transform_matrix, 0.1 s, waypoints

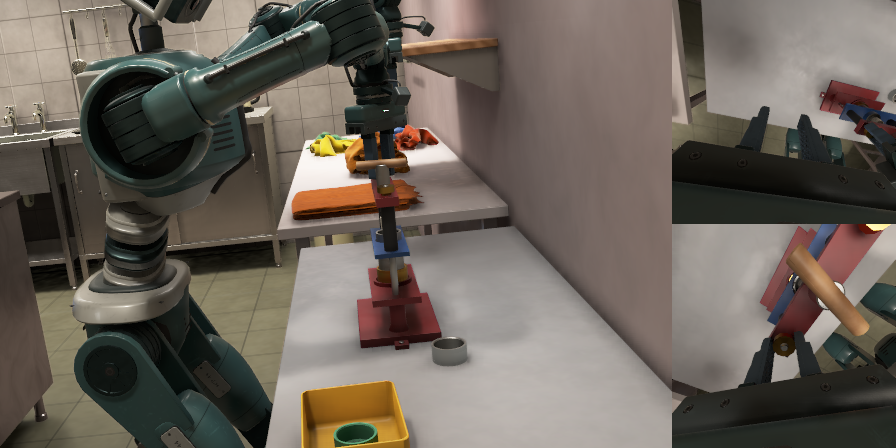R 386 67 263, 1 -1 -100, -72 -69 0, 28. L 433 294 369, 0 0 -100, 0 -100 0, 38. Base. Camera 320 -1334 496, -2 97 -22, 99 -1 -11
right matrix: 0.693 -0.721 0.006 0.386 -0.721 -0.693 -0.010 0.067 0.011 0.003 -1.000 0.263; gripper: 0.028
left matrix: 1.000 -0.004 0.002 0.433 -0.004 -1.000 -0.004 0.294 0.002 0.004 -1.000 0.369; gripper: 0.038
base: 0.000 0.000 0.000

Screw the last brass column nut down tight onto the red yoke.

right matrix: 0.936 -0.352 0.001 0.386 -0.352 -0.936 -0.006 0.068 0.003 0.005 -1.000 0.264; gripper: 0.000
left matrix: 1.000 -0.004 0.002 0.434 -0.004 -1.000 -0.004 0.295 0.002 0.004 -1.000 0.369
